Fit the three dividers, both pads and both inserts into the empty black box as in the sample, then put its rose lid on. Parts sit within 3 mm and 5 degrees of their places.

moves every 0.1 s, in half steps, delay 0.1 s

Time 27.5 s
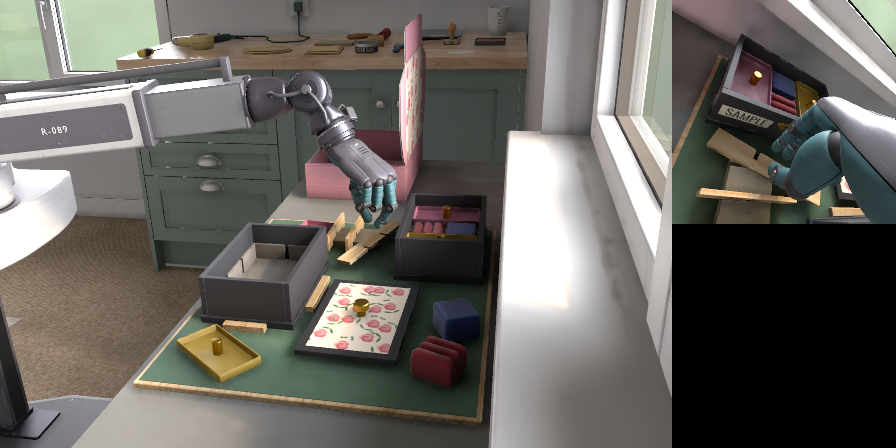C523 R511609521500600500580500440011t515533622i524560622m506559622r491530576l482531568e462561537

Rt500505500i500496499m500495500
Rt500505500i500496499m500495500
Rt500504500m500496500
R500498498t499500500i500502500m500503500
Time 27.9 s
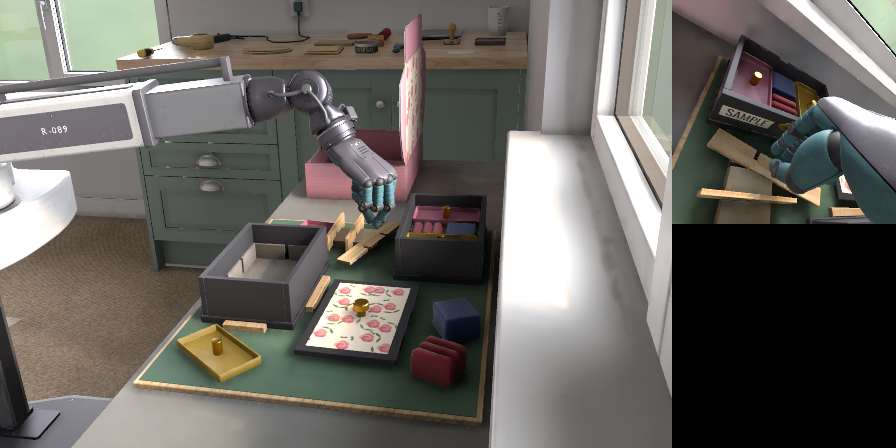C523 R511609521500600500580500440001t515539622i524555621m506554623r491531578l482532570e462561537

R498480494
R493460489500498500500t500499500i500501500m500503500
R488468481500496500500t500497500i500503501m500504500
R486492473502496500500t500493500i500506502m500507500
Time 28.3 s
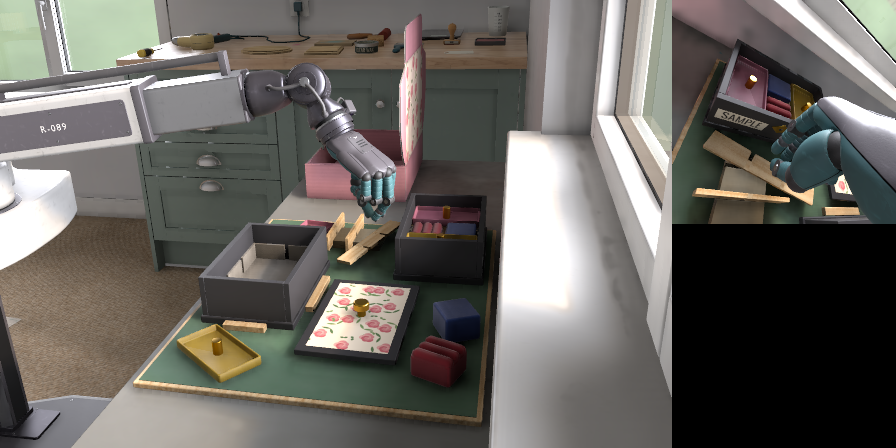C523 R510605520500600500580500440002t515539622i524556621m506556623r491531578l482532570e461558536

R486508471502494500500t500490500i500509501m500510500
R484512471t500489500i500510501m500511500
R484510473500496500500t500489500i500512500m500511500
R484510473500494500500i500508500
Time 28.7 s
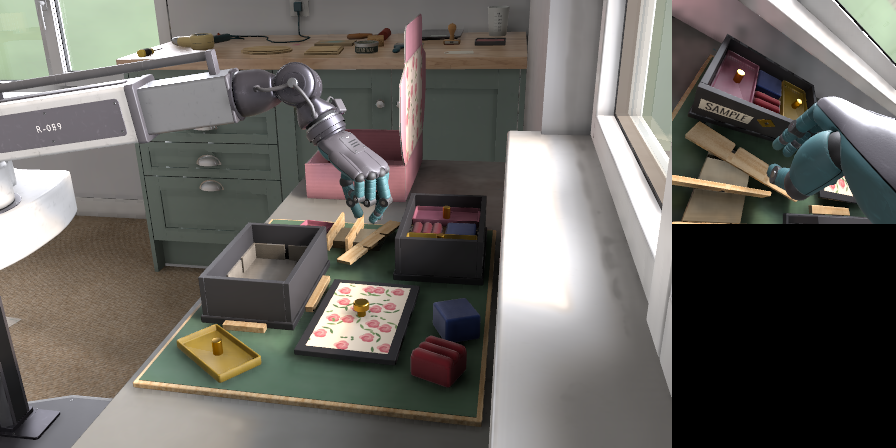C523 R507605515500600501582501443021t515530622i524565623m506566623r491531578l482532570e457558530

R488512477
R493512485
R495512490500498502500
R495514490
